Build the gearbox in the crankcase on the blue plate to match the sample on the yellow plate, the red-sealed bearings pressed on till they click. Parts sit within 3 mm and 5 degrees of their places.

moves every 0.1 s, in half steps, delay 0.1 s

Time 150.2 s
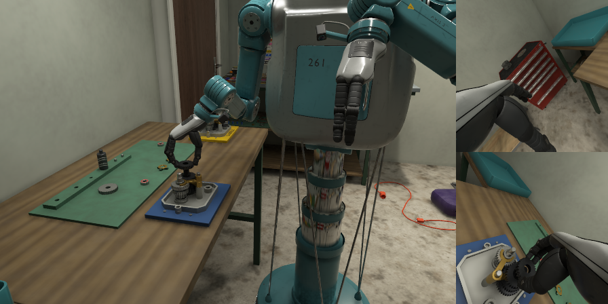C521 R468587459498600500401498487038t515519624i524571625m506572625e514563529 L550536380500600500539500592096t515512623i521394624m504394625e623523393

R500522500
R502520500
R500514500
hold
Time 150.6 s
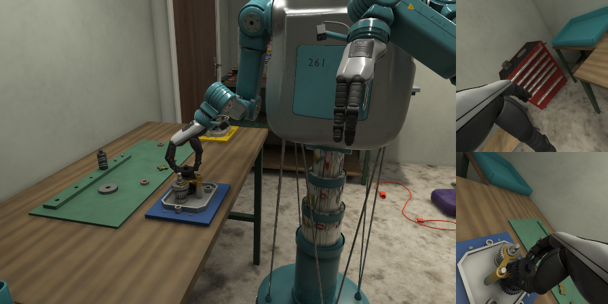C521 R468591459498600500401498487038t515519624i524571625m506572625e515563530 L550536380500600500539500592096t515512623i521394624m504394625e623523393

R500500500
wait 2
Rt501505499i499497499m500498499
Rt500499500i500499500m500499500
R500500500500498500500i500501500m500501500
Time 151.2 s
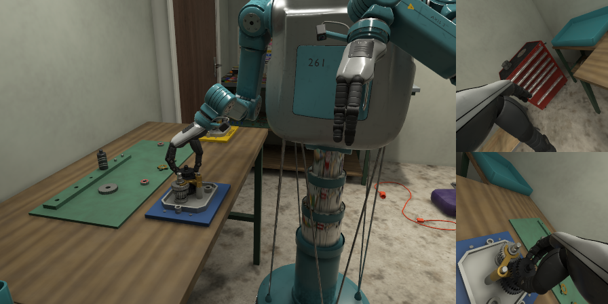C521 R468591459498600500401498487038t515518624i524572625m506572625e515563530 L550536380500600500539500592096t515512623i521394624m504394625e623523393

R500496500t500499500i500502500m500502500
R500478500t500498500i500503500m500503500
R494458502t500497500i500503500m500503500
R468460508500498500500t500493500i500509500m500509500
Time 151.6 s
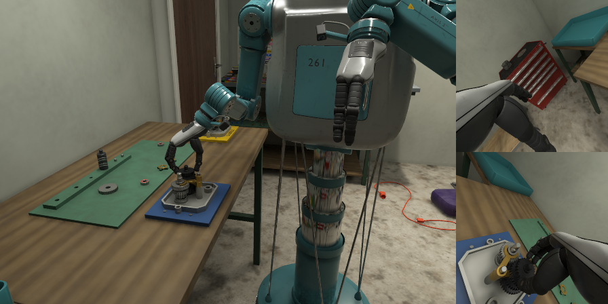C521 R468590459498600500401498486042t515517624i524574625m506574626e514563530 L550536380500600500539500592096t515512623i521394624m504394625e623523393

R438474514500496500500t500492500i500511500m500511500e454492506
R416494518500494500500e448486514
R404508520500494500500e450484516
R400520518500494500500e454484512
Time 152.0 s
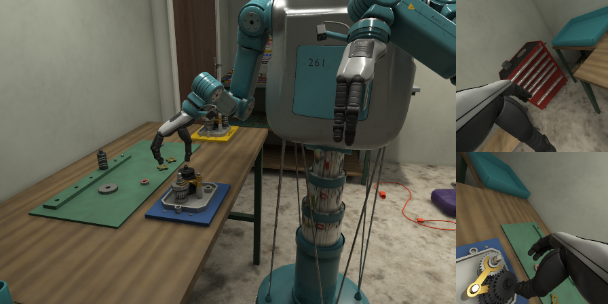C521 R455584462499600500402499483062t515508625i524585625m506585626e504560531 L550536380500600500539500592096t515512623i521394624m504394625e623523393

R400524516500494500500e454484510
R400528516e456484506
R400528514498496502500
R402530514498494502500
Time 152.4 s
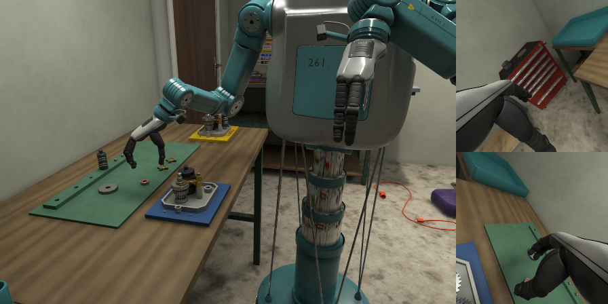C521 R434590465499600500402499479063t515508624i524586625m506586626e494557532 L550536380500600500539500592096t515512623i521394624m504394625e623523393

R402530514500494502500
R406528514500494502500
R412526514500494502500
R430522512
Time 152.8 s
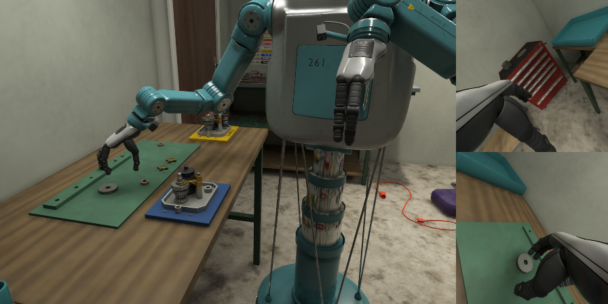C521 R414596468499600500403499475063t515508624i524586625m506586626e485553529 L550536380500600500539500592096t515512623i521394624m504394625e623523393

R448516508500496500500
R474508504
R490502500
R500502500
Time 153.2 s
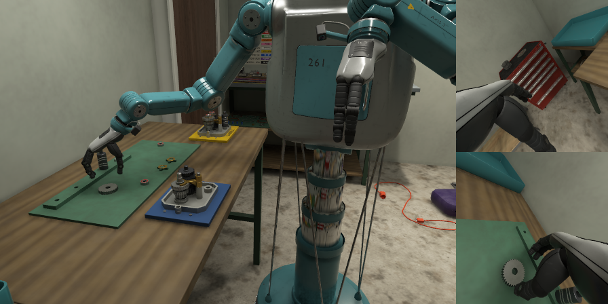C521 R405598469499600500404499473063t515508624i524586625m506586626e481551528 L550536380500600500539500592096t515512623i521394624m504394625e623523393

hold
hold
hold
R502526494
R504550488
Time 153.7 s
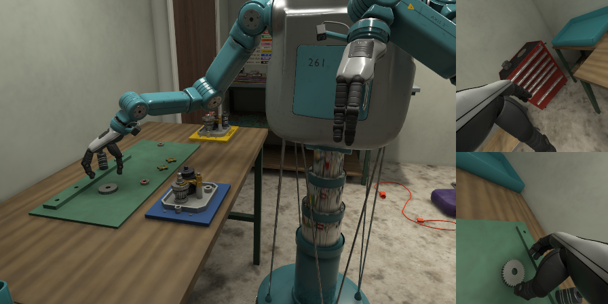C521 R405600469499600500404499473063t515508624i524586625m506586626e481551527 L550536380500600500539500592096t515512623i521394624m504394625e623523393

R504556488
R502544494
R500526500
hold
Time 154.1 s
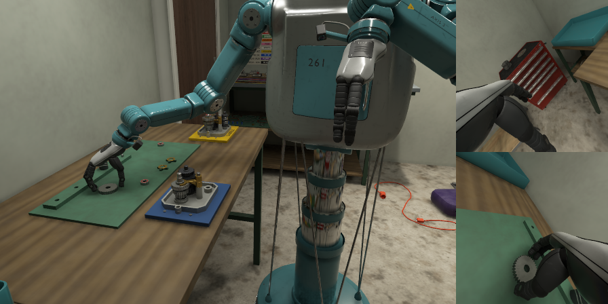C521 R405609467499600500404499473063t515508624i524586625m506586626e482553524 L550536380500600500539500592096t515512623i521394624m504394625e623523393

R500500500
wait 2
Rt500506500i499494500m500495500
hold
Rt500506500i500495500m500495500
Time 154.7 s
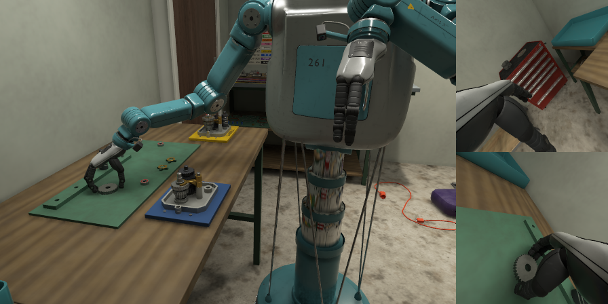C521 R405609468499600500404499473055t515512625i524581625m506582626e483553524 L550536380500600500539500592096t515512623i521394624m504394625e623523393

Rt500504500i500495500m500495500
Rt500499500i500500501m500495500
Rt500501500i500499500m500499500
Rt500506499i500498499m500499499
Rt501511499i500495499m500497499
R500490500t501511499m500496499
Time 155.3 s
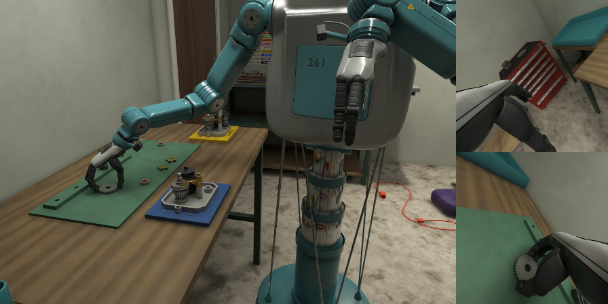C521 R405609468499600500404499473050t515514624i524579625m506579625e483553524 L550536380500600500539500592096t515512623i521394624m504394625e623523393

R500470500t501511499i499494500m500494499
R510454494500504502500
R532448488500508502500
R558450478500512500500e524512506
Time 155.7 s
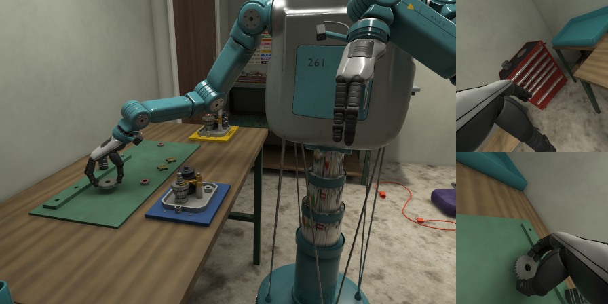C521 R408602466498600500403498475049t515514624i524579626m506579625e484554525 L550536380500600500539500592096t515512623i521394624m504394625e623523393

R578452470500516500500
R592454464500520500500
R596454464500520498500
R596456464500520498500
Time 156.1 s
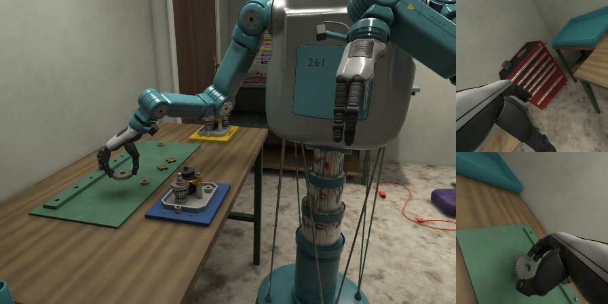C521 R426592460498600500401498488049t515514624i524579626m506579625e492558523 L550536380500600500539500592096t515512623i521394624m504394625e623523393

R594458462500520498500
R596462462500520500500
R598470464502520500500e536518458
R598482468502520498500e538516460
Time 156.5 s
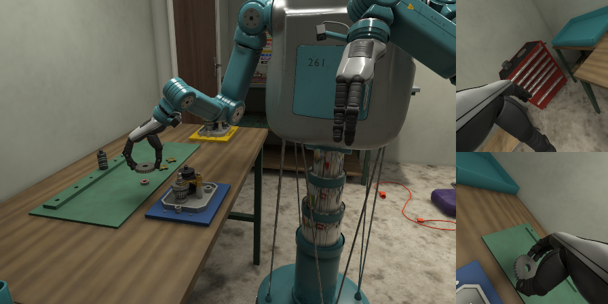C521 R446584453498600500400498502049t515514624i524579626m506579625e500563515 L550536380500600500539500592096t515512623i521394624m504394625e623523393

R596492470500518498500e544514460
R584500472500516498500e546512466
R568504478500512500500e538508476
R544504486
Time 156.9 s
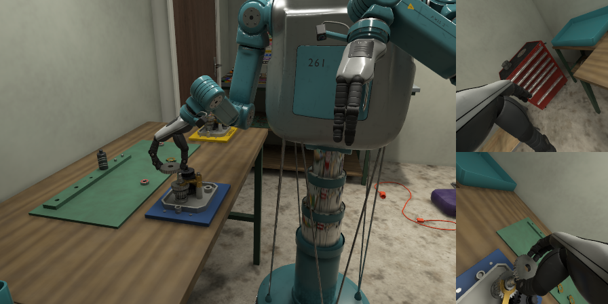C521 R463584448498600500401498514049t515514624i524579626m506578625e509565509 L550536379500600500539500592096t515512623i521394624m504394625e623523393

R520502494
hold
hold
R500502500
R500506500
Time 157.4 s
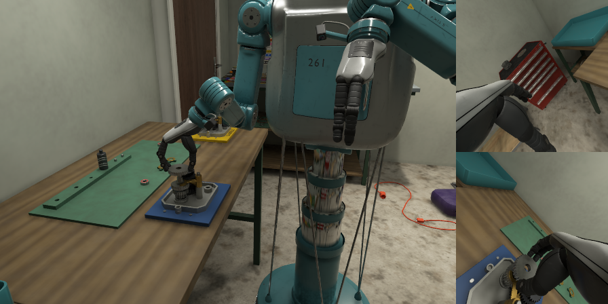C521 R465584447498600500401498514049t515514624i524579626m506578625e510565508 L550536380500600500539500592096t515512623i521394624m504394625e623523393

R500512500
R500516500
R500518500
R500520502t499511499
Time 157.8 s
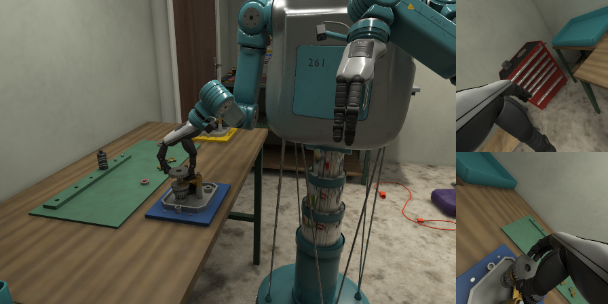C521 R465587447498600500401498514049t515514624i524579626m506578625e511565509 L550536380500600500539500592096t515512623i521394624m504394625e623523393

R500522502
R500520500
R500512500
hold
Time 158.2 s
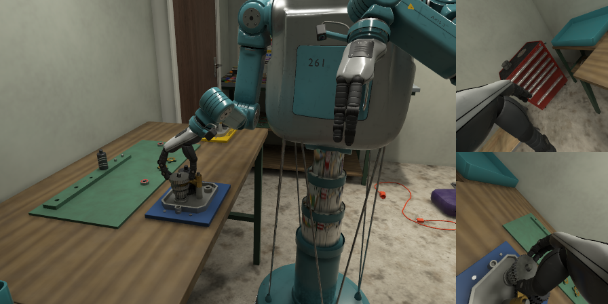C521 R465591447498600500401498514049t514514624i524579626m506579625e512566510 L550536380500600500539500592096t515512623i521394624m504394625e623523393

hold
R500500500t501508499i500496499m500496499
Rt500503500i500499500m500499500
Rt500499500i500501500m500501500
R500496500500498500500t500499500i500501500m500501500
R500478500t500498500i500502500m500502500
R496460502t500498500i500503500m500502500
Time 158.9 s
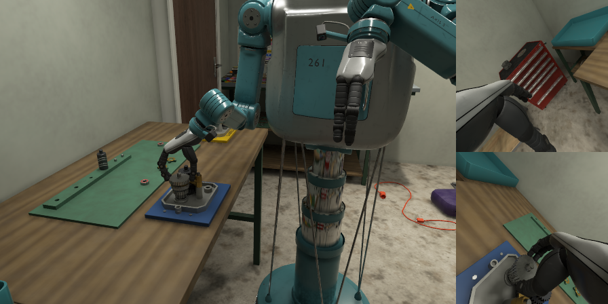C521 R465591447498600500401498514053t514512624i524580625m506580626e512565510 L550536380500600500539500592096t515512623i521394624m504394625e623523393

R472460506t500497500i500504500m500504500
R446472514t501498500
R426484520i500501500e454490504
R420492520e452490508
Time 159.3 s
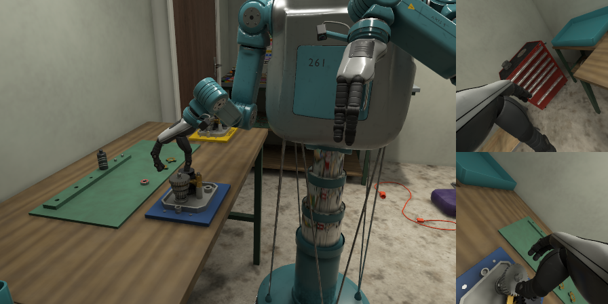C521 R458584449498600500401498513059t515510624i524584625m506584626e506564509 L550536380500600500539500592096t515512623i521394624m504394625e623523393

R432498518e462490506
R450500514
R472498508
hold
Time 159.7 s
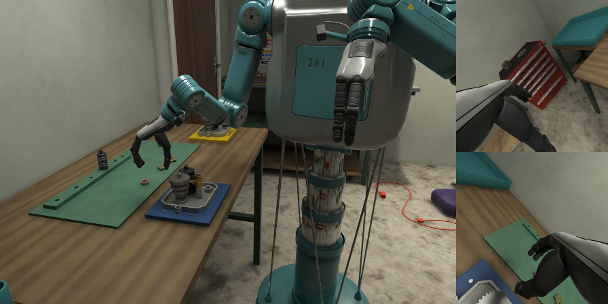C521 R445583452498600500401498514059t515510624i524584625m506584626e500563510 L550536380500600500539500592096t515512623i521394624m504394625e623523393

hold
hold
Rt500499500i499501500m500499500
Rt500495501i498507501m499488496
Rt500487500i495514500m499470480
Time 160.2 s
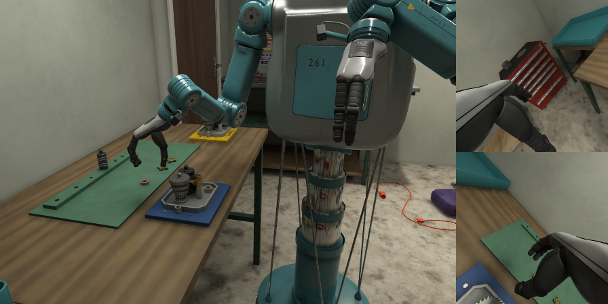C521 R445583452498600500401498513060t515508625i523586626m506580625e500563510 L550536380500600500539500592096t515512623i521394624m504394625e623523393

Rt501482499i494518499m500465462
Rt501484498i494514498m501475460
hold
Rt500496499i498502499
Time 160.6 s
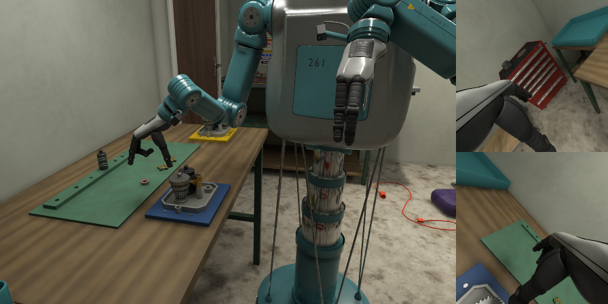C521 R445583452498600500401498513071t516489623i516605624m506544581e500563510 L550536380500600500539500592096t515512623i521394624m504394625e623523393

Rm500499494
Rm500500495
R492504510t500505501i500494501
R480508526500498500500t500511502i500488501
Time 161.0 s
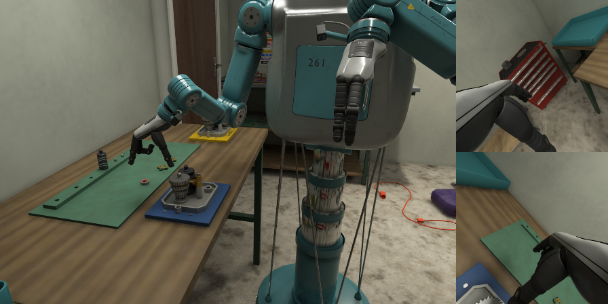C521 R444583453498600500401498513068t516489623i516601625m506543575e500563511 L550536379500600500539500592096t515512623i521394624m504394625e623523393

R464512548500496500500t500512501i500489500
R450516566500494502500t500511499i500494498
R442518578500494502500t499510494i499493490
R440520582500494502500t499511487i500489482
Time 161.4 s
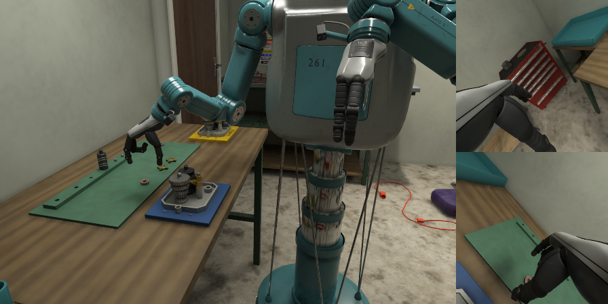C521 R435586465498600500401498510045t516505623i515587623m506543574e499561522 L550536380500600500539500592096t515512623i521394624m504394625e623523393

R438520584502494502500t501511484i501490484e490478570
R438520584502492502500t501510488i501491492
R436520584500492502500t501512493i501490498
R438520584500494504500t501510498i502488500
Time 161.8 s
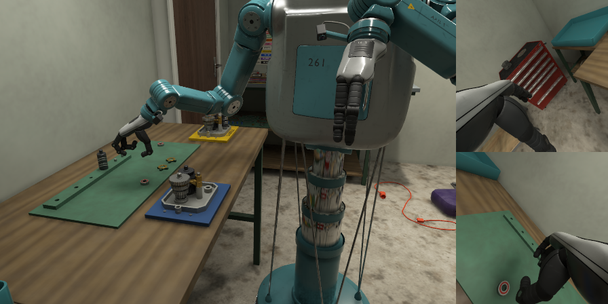C521 R423590480497600501400497505027t516517608i516574608m506543574e497558532 L550536380500600500539500592096t515512623i521394624m504394625e623523393

R438520584500494504500t501511499i501495500
R438520584500494502500t500506500i500498500
R438520586500494502500t499496499i500498499m500500499
R438520586500494504500t500495500i500498500m500501500
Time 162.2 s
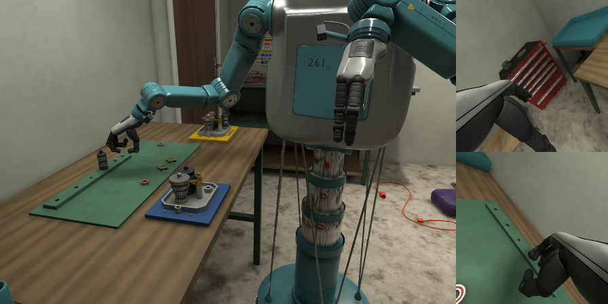C521 R409595500495600500400495500012t517527606i517566608m506543574e494551544 L550536380500600500539500592096t515512623i521394624m504394625e623523393

R440520582500492504500t501500500i500498500m500500501e478468534
R442520578500492502500m500500501e472466530
R450516568500494502500t500504500
R462512554t500501499i501498499
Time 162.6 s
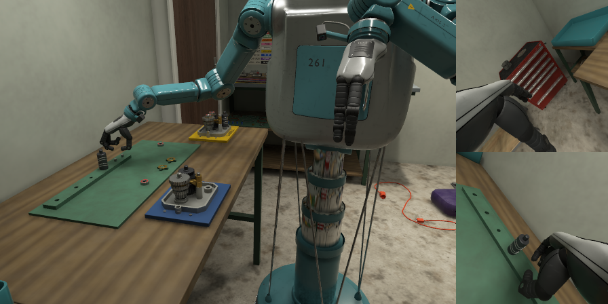C521 R397599516494600500400494495012t517527606i518565608m506543574e489545550 L550536380500600500539500592096t515512623i521394624m504394625e623523393

R476506534500498502500t500503499i501496499m500500498
R488504514t500499500i500499500m500500499
Rt500502500i500499500
Rt500501501i499502501m500500501
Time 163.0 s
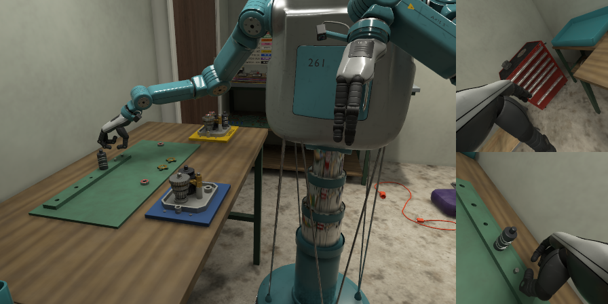C521 R393600521493600500400493494009t517528606i518562607m506543573e487543550 L550536380500600500539500592096t515512623i521394624m504394625e623523393

R502500500
R502502500
R502516494
R500532488
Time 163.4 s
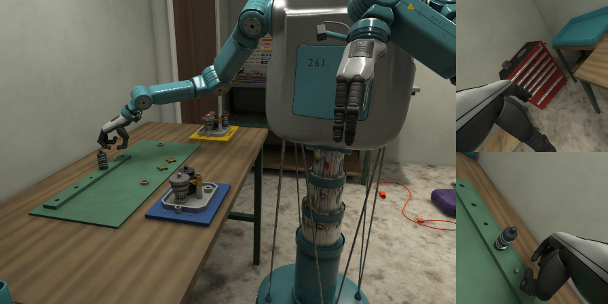C521 R393601520493600500400493494009t517530607i518564608m506543574e487544550 L550536380500600500539500592096t515512623i521394624m504394625e623523393

R500536490
R500534496
R500534500
R500530500
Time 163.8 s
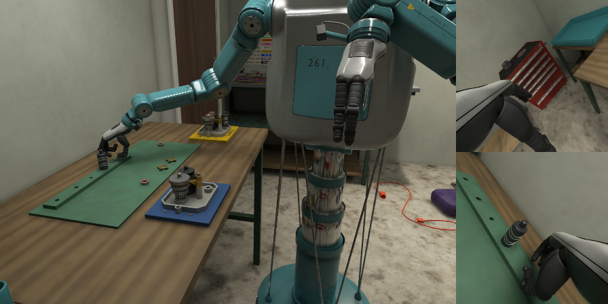C521 R393609519493600500400493494009t517530607i518564608m506543574e487546546 L550536380500600500539500592096t515512623i521394624m504394625e623523393

R500518500
hold
hold
Rt500503500i500497500
R500502500t500505500i500495500
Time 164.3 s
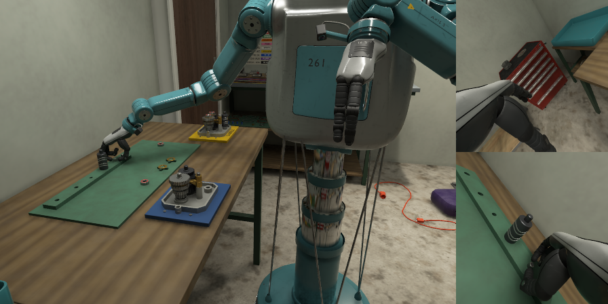C521 R393611519493600500400493494008t517530607i518563608m506543574e487547545 L550536380500600500539500592096t515512623i521394624m504394625e623523393

Ri501495500
Ri501495500
Ri501495500
Rt500502500i500495500
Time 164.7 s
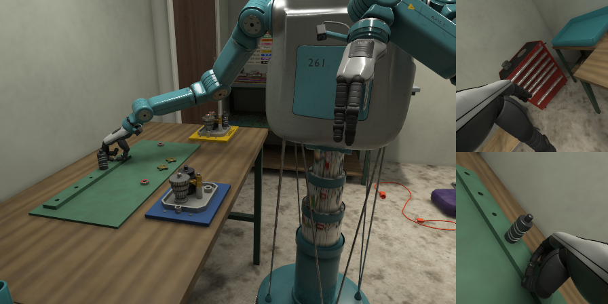C521 R393611519493600500400493494001t517535607i519557609m506543574e487547545 L550536380500600500539500592096t515512623i521394624m504394625e623523393

Rt500499499i500499499
Rt501501498i501498497m500500498
Rt501504497i501496496m500500497
Rm500500497
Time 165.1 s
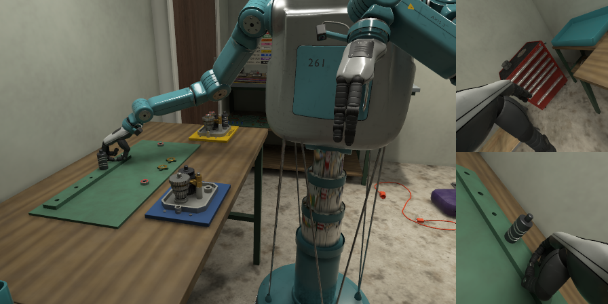C521 R393611519493600500400493494000t518535605i519556607m506544572e487547545 L550536380500600500539500592096t515512623i521394624m504394625e623523393

R500498498t500505498i500495498m500500497
R500494498m500500497
R500486500m500500497
R500470500i501495498m500500497
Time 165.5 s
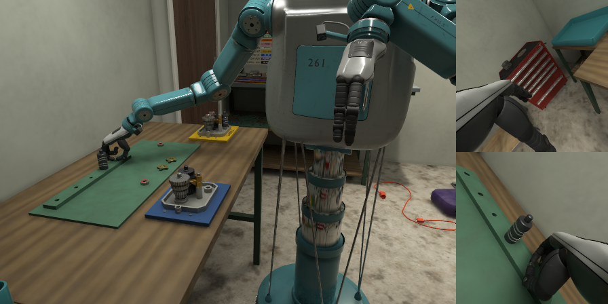C521 R393610519493600500400493494000t517535605i519556607m506544569e487546546 L550536380500600500539500592096t515512623i521394624m504394625e623523393

R506458496m500500497
R526460480
R550472458t501505498i501495498m500500497
R566484434
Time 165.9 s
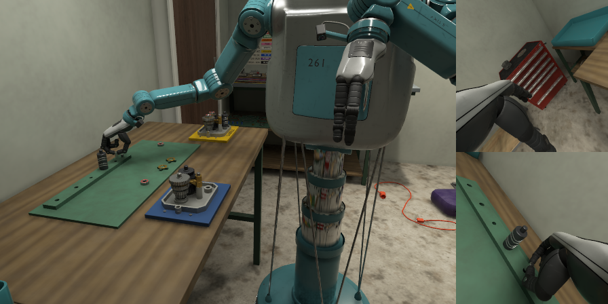C521 R399602515493600500400493494000t517535606i519555608m506544565e491547548 L550536380500600500539500592096t515512623i521394624m504394625e623523393

R570492418
R566498406500498500500m500501499
R558500398e520530462
R554500396
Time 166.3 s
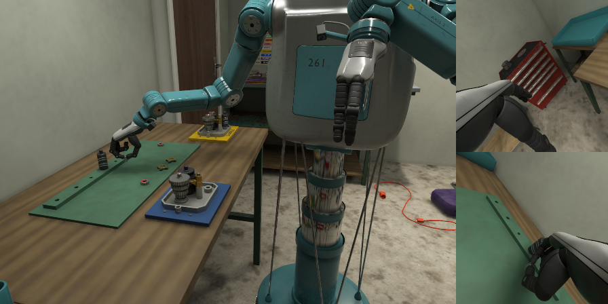C521 R412601496492600500401492493000t518535606i519555608m506544563e498554542 L550536380500600500539500592096t515512623i521394624m504394625e623523393

R554500396500498498500
R554500396
R554498396
R554498396
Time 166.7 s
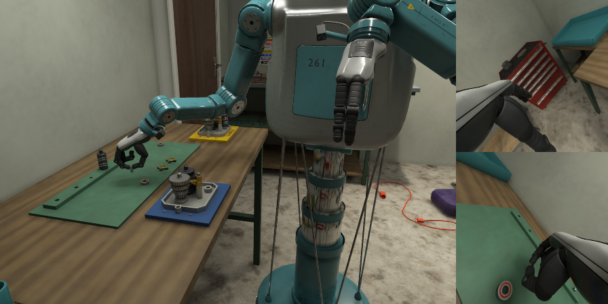C521 R422601477493600500401493493000t518535606i519555608m506545563e500559534 L550536380500600500539500592096t515512623i521394624m504394625e623523393

R554498396500498500500
R554500396
R554500398
R556500398e500506438
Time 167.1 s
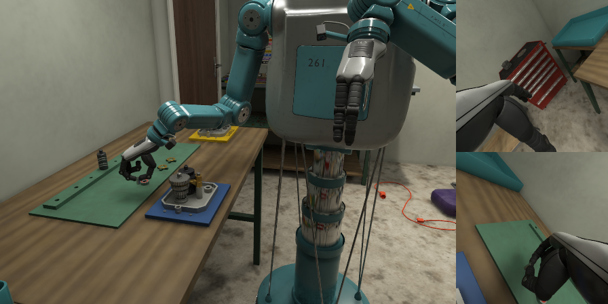C521 R435601453493600500401493492000t518535606i519555608m506545563e505564515 L550536380500600500539500592096t515512623i521394624m504394625e623523393

R560500402498498500500e488498450
R570500420e488496466
R582504440e496498480
R588506464e506502494
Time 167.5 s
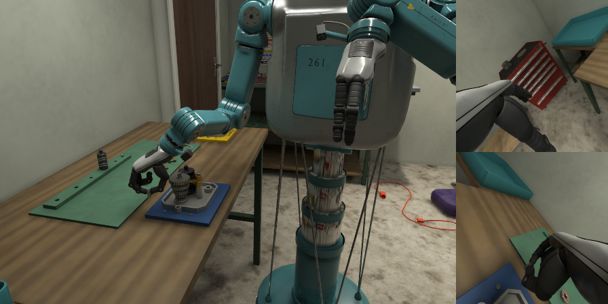C521 R449601436493600499401492491000t518535606i519555608m506545563e503564507 L550536380500600500539500592096t515512623i521394624m504394625e623523393

R588508480500498498500e510504502
R574512490e506502506
R552514492e506502502
R526510496
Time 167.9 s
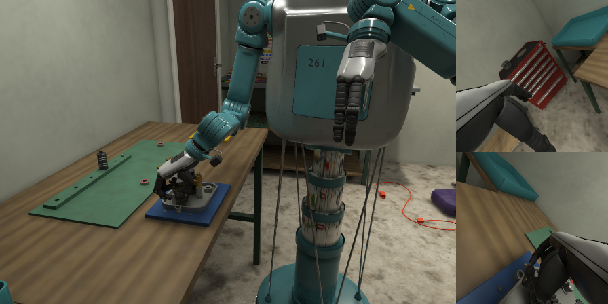C521 R465603433493600499401493490000t518535606i519555608m506545563e505564508 L550536380500600500539500592096t515512623i521394624m504394625e623523393

hold
hold
hold
R496502502
R494504504
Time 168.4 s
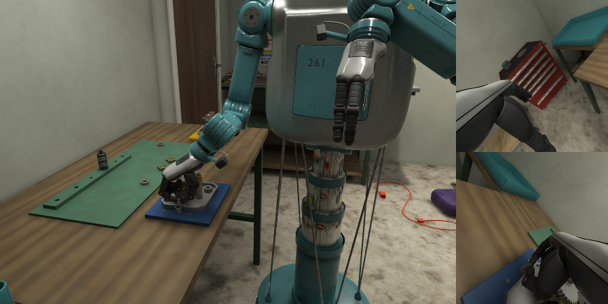C521 R465604433493600499401493490000t518535606i519555608m506545563e505564508 L550536380500600500539500592096t515512623i521394624m504394625e623523393

R496506504
R498508502
R500510500
R500512500
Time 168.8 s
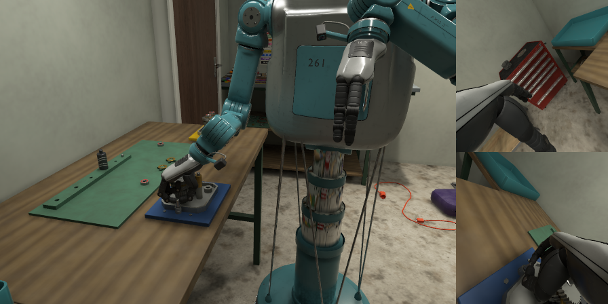C521 R465605433493600499401493490000t518535606i519555608m506545563e505564509 L550536380500600500539500592096t515512623i521394624m504394625e623523393

hold
hold
hold
Rt500504499
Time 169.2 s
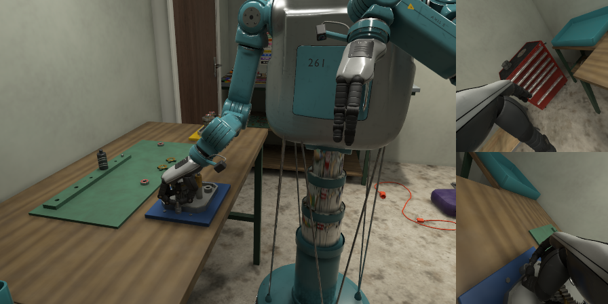C521 R465606433493600499401493490000t518535606i519555608m506545563e505564509 L550536380500600500539500592096t515512623i521394624m504394625e623523393

Rt500501499i500498499
Rt500499500i500501500
R500500500500498500500t500499500
Rt500498500i500502500
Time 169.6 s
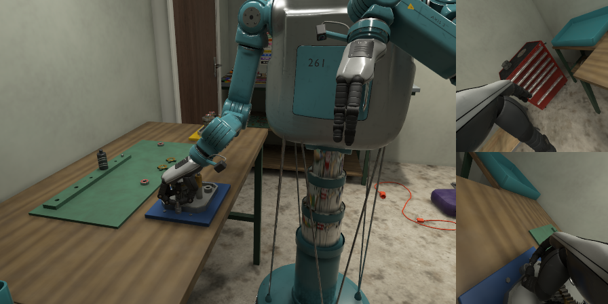C521 R465606433493600499401493490002t518534606i519557608m506545563e505564509 L550536380500600500539500592096t515512623i521394624m504394625e623523393

R500496500t500497500i500502499
R500474500t500494500i499507499m500500502
R492452500t500496500i499506500m500499506
R458456504500502500500t500499500m500498507
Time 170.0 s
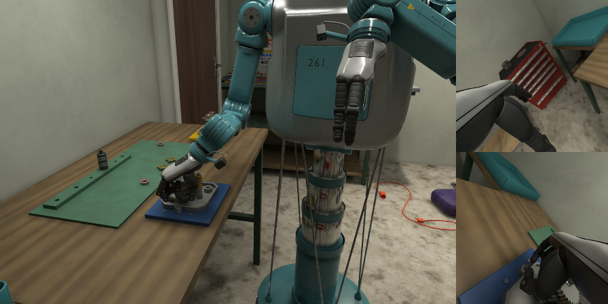C521 R464601433493600499401493489010t518529606i518563607m506544566e505564509 L550536380500600500539500592096t515512623i521394624m504394625e623523393

R420476514502506500500m500499507
R400490530500508500500m500500505e450484512
R402496550500508500500e452482530
R418500574500508502500m500501502e466484552
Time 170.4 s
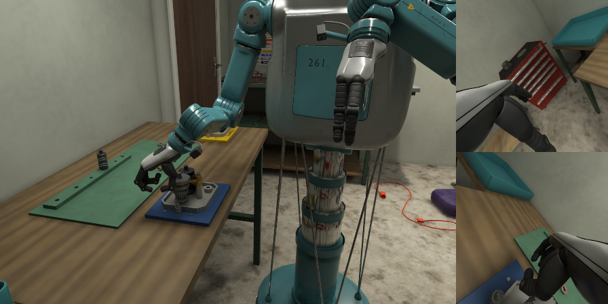C521 R446598439494600500400494494009t518529606i518564608m506543573e496561511 L550536379500600500539500592096t515512623i521394624m504394625e623523393

R434502594500510502500
R444502602500510500500
R446502604500508500500
R448502604500508500500
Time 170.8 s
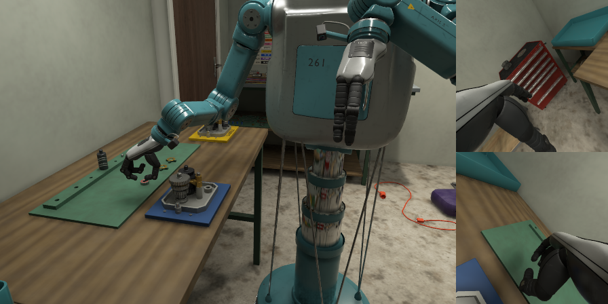C521 R434599459493600500400493500009t518529606i518564608m506544574e493558526 L550536380500600500539500592096t515512623i521394624m504394625e623523393

R448500604500510500500
R448502606500510500500e496472568
R448504606502508502500e496470564
R446502604502508502500e500470558
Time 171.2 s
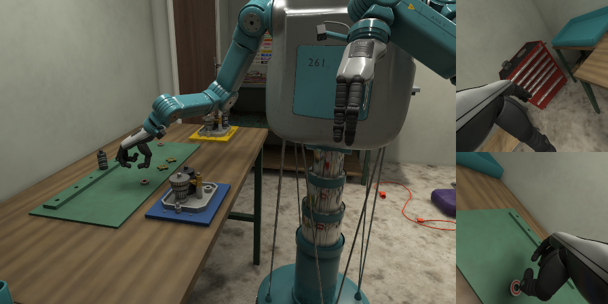C521 R423599481493600500400493507009t518529606i518564608m506544574e492553540 L550536380500600500539500592096t515512623i521394624m504394625e623523393

R448502604500510500500e502472550
R448502604500510500500e500472546
R448502604500510500500e500472540
R446500604500510500500e496472534
